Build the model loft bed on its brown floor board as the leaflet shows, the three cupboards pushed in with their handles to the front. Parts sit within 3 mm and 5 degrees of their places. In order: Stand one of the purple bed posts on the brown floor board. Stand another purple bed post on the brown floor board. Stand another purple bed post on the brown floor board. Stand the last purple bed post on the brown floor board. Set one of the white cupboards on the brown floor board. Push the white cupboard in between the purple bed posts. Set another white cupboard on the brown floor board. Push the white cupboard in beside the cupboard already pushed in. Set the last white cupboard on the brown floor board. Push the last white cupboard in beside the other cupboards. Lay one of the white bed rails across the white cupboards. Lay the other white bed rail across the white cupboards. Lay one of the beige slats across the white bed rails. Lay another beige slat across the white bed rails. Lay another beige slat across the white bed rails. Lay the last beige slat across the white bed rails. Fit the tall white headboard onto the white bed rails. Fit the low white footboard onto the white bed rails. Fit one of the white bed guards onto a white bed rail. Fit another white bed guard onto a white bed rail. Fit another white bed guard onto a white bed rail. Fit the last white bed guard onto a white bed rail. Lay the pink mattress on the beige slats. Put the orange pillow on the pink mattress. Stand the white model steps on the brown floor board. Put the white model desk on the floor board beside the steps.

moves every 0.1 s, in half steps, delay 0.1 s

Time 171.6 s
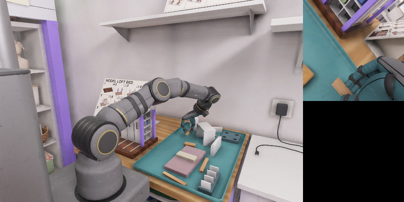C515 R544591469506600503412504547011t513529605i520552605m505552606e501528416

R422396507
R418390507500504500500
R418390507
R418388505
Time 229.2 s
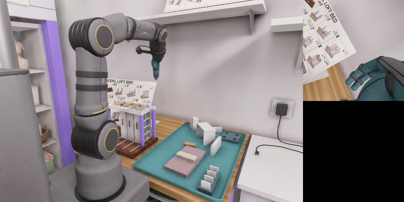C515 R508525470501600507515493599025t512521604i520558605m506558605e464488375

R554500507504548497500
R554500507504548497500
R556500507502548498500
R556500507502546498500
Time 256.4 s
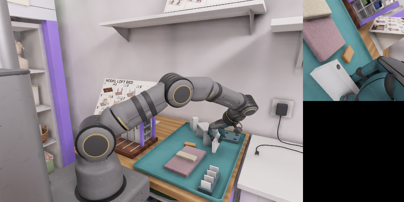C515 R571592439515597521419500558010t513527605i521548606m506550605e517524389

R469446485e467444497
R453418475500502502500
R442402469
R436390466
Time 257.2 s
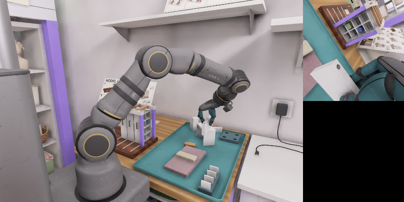C515 R554564430515596521419500559009t513527605i521548606m506550605e496500382

R430388467500502502500
R422394468499502504500
R410404472
R397418478
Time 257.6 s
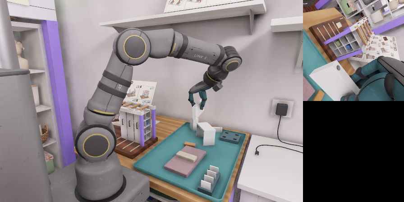C515 R544548425515596522420499560009t512527605i521548606m506551605e485493379

R386434484500502502500
R375452490
R369470495501502504500
R367484501
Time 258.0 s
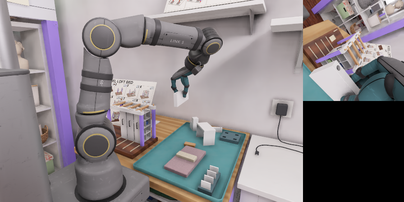C515 R522535422515596522421498561009t512527605i521548606m506551605e462488372

R366494510499502504500t502506498
R365498518
R366500526499502504500
R371500539
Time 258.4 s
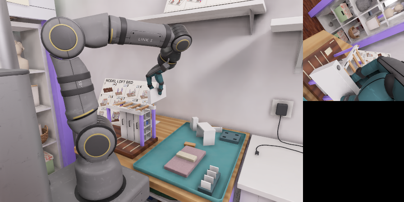C515 R502533423514597522422497562010t512527605i521548606m506551605e447490367

R376500550
R383500564501502504500
R388500573
R394502584
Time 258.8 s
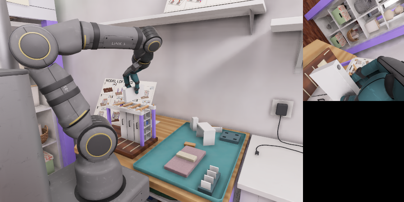C515 R478533432513597522423496563010t512527605i521548606m506551605e433496360

R402502593500502502500
R409504602500502502500e508492513
R419508610501502504500e521484529
R432512618e538476547
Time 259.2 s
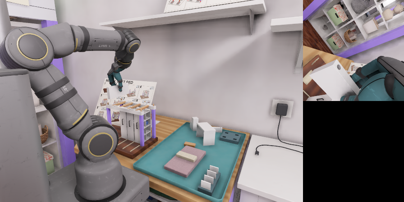C515 R461534448513597521423496564010t512527605i521548606m506551605e433495361

R449518624
R466522629502502502500
R481528631
R490534623
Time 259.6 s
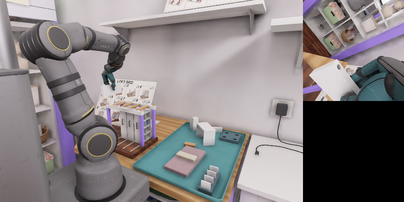C515 R453538468512597520424496565010t512527605i521548606m506551605e446490372

R495536606505500503500
R497540571
R497538541
R497526519
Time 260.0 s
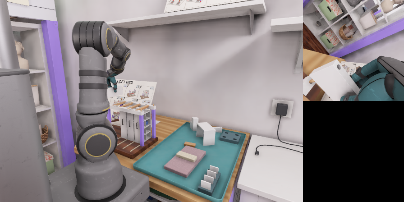C515 R452545484511597520424495565010t512527605i521548606m506551605e467490383

R499512508
hold
hold
hold
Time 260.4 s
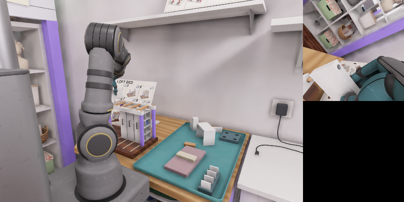C515 R451547486511597521424494565010t512527605i521548606m506551605e469490384

hold
hold
R504498499
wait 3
R504500499503500504500
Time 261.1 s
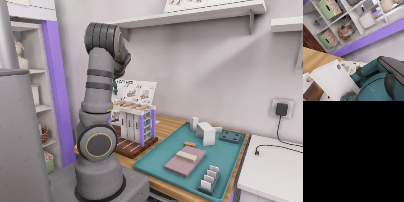C515 R452547486511597521424494565010t512527605i521548606m506551605e469490384

R506502499503498506500
R506504499503498506500
R504506499
R502506500
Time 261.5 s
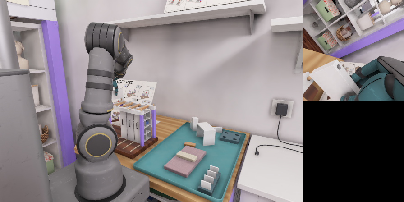C515 R452548486508597523424491564010t512527605i521548606m506551605e469490383

R502506500
R502506500
R502506500
R502508500
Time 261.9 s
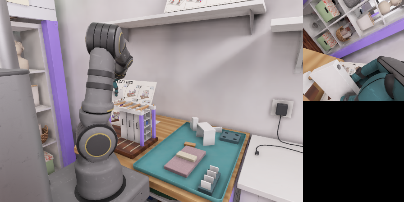C515 R452549486508597523424491564010t512527605i521548606m506551605e470490383

R502510500
hold
hold
hold
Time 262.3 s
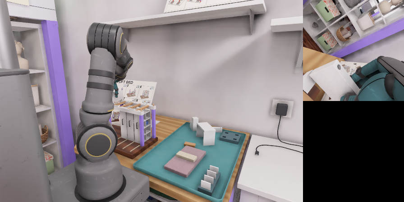C515 R452551486508597523424491564010t512527605i521548606m506551605e470490384

Rt502506499i498494498
hold
hold
R502504500
R502510500t502505499i499496499
